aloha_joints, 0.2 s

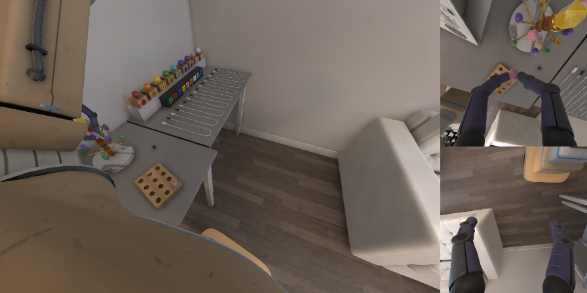R joints -22 139 31 113 -68 38 55, 340 -376 302, 0 0 -100, 0 100 0, 126, tips 0 -74 146, 0 74 147. L joints 130 18 86 117 64 28 -17, 158 583 240, 1 -1 -100, 82 58 0, 10, tips 0 14 145, 0 -13 146. Torso joints 483. Base. Head 32 50. Camera 87 41 587, 54 34 -77, 53 -85 0
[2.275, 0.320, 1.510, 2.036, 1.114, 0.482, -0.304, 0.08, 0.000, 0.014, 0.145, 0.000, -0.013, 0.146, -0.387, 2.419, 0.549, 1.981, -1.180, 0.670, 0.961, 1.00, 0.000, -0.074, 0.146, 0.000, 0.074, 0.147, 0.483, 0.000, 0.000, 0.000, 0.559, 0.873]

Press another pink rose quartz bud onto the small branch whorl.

[2.369, 0.444, 1.433, 1.893, 1.095, 0.561, -0.280, 0.00, 0.000, -0.002, 0.138, 0.000, 0.012, 0.133, -0.386, 2.421, 0.550, 1.980, -1.181, 0.671, 0.961, 1.00, 0.000, -0.074, 0.146, 0.000, 0.074, 0.147, 0.482, 0.000, 0.000, 0.000, 0.557, 0.873]
